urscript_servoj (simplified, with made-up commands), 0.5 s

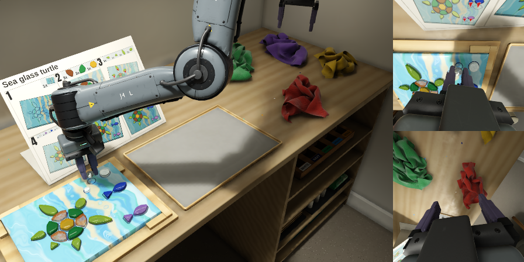R joints -50 -1 4 142 49 -92 17, 130 -320 255, 0 0 -100, -94 -34 0, 94. L joints -9 17 26 76 -54 -65 7, 307 468 66, 0 0 -100, -35 -94 0, 18. Torso joints 761. Base. Camera -329 829 708, 49 -63 -61, -79 -61 -1
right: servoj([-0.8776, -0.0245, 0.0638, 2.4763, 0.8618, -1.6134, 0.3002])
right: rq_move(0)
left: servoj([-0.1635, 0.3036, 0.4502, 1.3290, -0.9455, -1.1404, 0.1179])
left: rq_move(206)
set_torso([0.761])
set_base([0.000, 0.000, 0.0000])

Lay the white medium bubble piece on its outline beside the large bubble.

left: servoj([-0.1573, 0.3279, 0.3847, 1.2604, -0.8537, -1.0800, 0.0773])
left: rq_move(165)
set_base([0.000, 0.000, 0.0003])
